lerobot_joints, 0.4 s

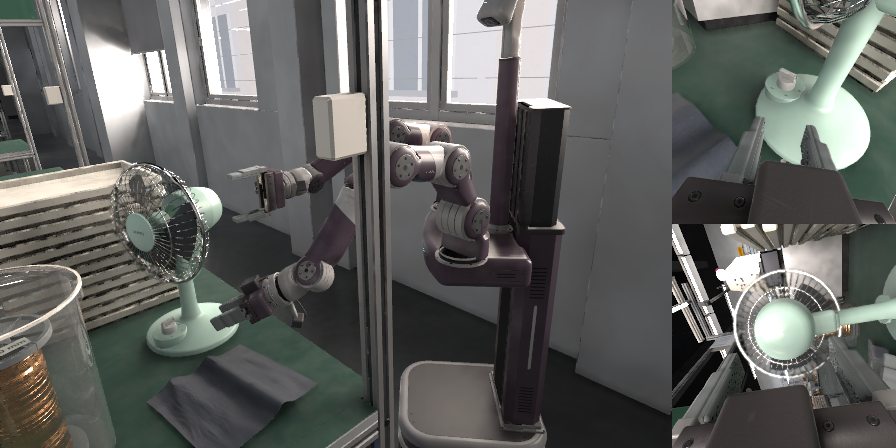R joints -39 33 32 51 154 29 -67, 592 304 269, 63 78 1, 1 0 -100, 94. L joints 44 26 42 72 113 39 -139, 572 504 72, 90 6 -44, 7 -100 0, 42. Torso joints 542. Camera 178 1263 563, 17 -92 -34, -98 -16 -6
{"right_j1.pos": -39.1, "right_j2.pos": 32.7, "right_j3.pos": 32.0, "right_j4.pos": 51.0, "right_j5.pos": 154.0, "right_j6.pos": 28.8, "right_j7.pos": -67.1, "right_grip.pos": 100, "left_j1.pos": 44.0, "left_j2.pos": 26.2, "left_j3.pos": 41.7, "left_j4.pos": 71.8, "left_j5.pos": 112.8, "left_j6.pos": 39.1, "left_j7.pos": -138.7, "left_grip.pos": 44, "t1.pos": 542.0}

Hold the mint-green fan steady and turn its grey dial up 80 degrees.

{"right_j1.pos": -39.7, "right_j2.pos": 44.1, "right_j3.pos": 23.7, "right_j4.pos": 42.0, "right_j5.pos": 149.7, "right_j6.pos": 23.4, "right_j7.pos": -62.1, "right_grip.pos": 100, "left_j1.pos": 38.2, "left_j2.pos": 42.0, "left_j3.pos": 31.7, "left_j4.pos": 57.6, "left_j5.pos": 108.4, "left_j6.pos": 32.3, "left_j7.pos": -127.9, "left_grip.pos": 44, "t1.pos": 542.1}
